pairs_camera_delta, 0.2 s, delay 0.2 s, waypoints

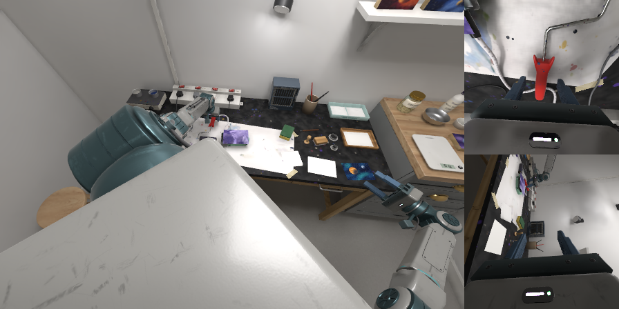R 531 96 667, -61 -61 51, -5 -61 -79, 65. L -125 -226 1124, 4 27 96, -99 -11 7, 64. Camera 849, 0 -55 -83

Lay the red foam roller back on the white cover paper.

R: position x=-1 y=+1 z=+0 rotation rx=+0.3 ry=+0.1 rz=+0.0 | L: position x=+1 y=-21 z=-50 rotation rx=-0.4 ry=+0.2 rz=-0.1
